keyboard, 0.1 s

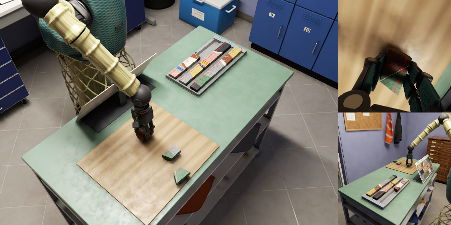R -114 1152 852, 0 100 0, -82 0 58, 47. Base. Camera 1210, 0 77 64, 100 0 0

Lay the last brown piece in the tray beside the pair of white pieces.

> d1 r15 w1 x8
